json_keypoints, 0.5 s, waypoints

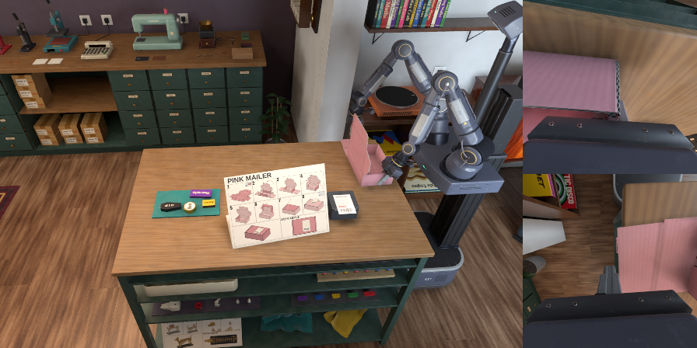R 456 -274 28, 0 0 -100, -5 100 0, 0. L 427 128 22, 48 2 -88, -5 100 0, 10. Base. Camera 1116 1432 1249, -6 -75 -66, -100 8 1
{"right": {"points": [455.2, -273.8, 148.2, 456.2, -283.5, 28.2, 455.1, -263.5, 28.2]}, "left": {"points": [369.3, 124.6, 126.6, 426.6, 142.4, 21.6, 428.0, 112.8, 21.5]}, "base": [0.0, 0.0, 0.000]}

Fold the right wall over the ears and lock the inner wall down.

{"right": {"points": [452.5, -271.7, 137.7, 453.3, -281.4, 17.7, 452.4, -261.4, 17.7]}, "left": {"points": [369.1, 122.4, 116.7, 428.6, 139.8, 13.0, 430.1, 111.5, 12.9]}, "base": [-0.1, 0.0, 0.000]}
